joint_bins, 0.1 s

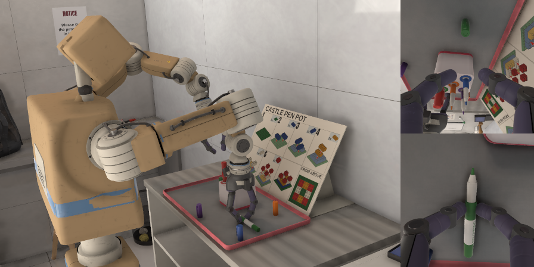R joints 105 7 -115 87 -67 14 169, 411 -120 821, -1 0 -100, 100 2 -1, 9, tips 0 -9 146, 0 17 146. L joints 124 24 -127 87 -40 35 -5, 482 143 957, 7 -40 -91, 98 18 0, 25, tips 0 21 146, 0 -20 147. Torso joints 432. Base. Camera -197 -1173 1439, 41 87 -27, 89 -44 -7

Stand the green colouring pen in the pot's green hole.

132 129 130 130 125 131 128 0 128 128 128 128 128 128 128 128 128 128 128 128 128 51 128 128 128 128 128 128 128 128 128 128
